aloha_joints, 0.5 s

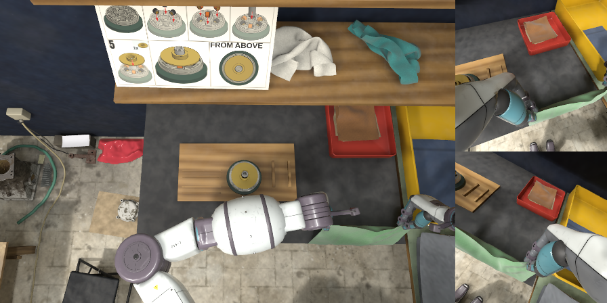R joints 133 53 -119 117 88 -60 55, 608 -174 146, -46 5 -89, 88 18 -44, 0, tips 21 54 153, 33 64 155, 6 65 153. L joints 95 53 -75 124 78 -78 91, 561 81 149, -46 -44 -77, -80 -16 57, 0, tips 20 -49 154, 31 -61 154, 5 -60 154. Torso joints 451. Base. Camera 458 383 1209, 25 5 -97, 19 -98 0
[1.663, 0.932, -1.317, 2.158, 1.357, -1.366, 1.595, 0.00, 0.020, -0.049, 0.154, 0.031, -0.061, 0.154, 0.005, -0.060, 0.154, 2.326, 0.926, -2.081, 2.036, 1.534, -1.040, 0.963, 0.00, 0.021, 0.054, 0.153, 0.033, 0.064, 0.155, 0.006, 0.065, 0.153, 0.451, 0.000, 0.000, 0.000]

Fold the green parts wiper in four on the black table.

[1.662, 0.910, -1.335, 2.062, 1.234, -1.306, 1.517, 0.00, 0.024, -0.074, 0.145, 0.029, -0.046, 0.148, 0.006, -0.053, 0.150, 2.263, 0.849, -2.053, 1.895, 1.505, -0.977, 0.927, 0.00, 0.023, 0.074, 0.144, 0.029, 0.048, 0.149, 0.007, 0.060, 0.151, 0.451, 0.000, 0.000, 0.000]
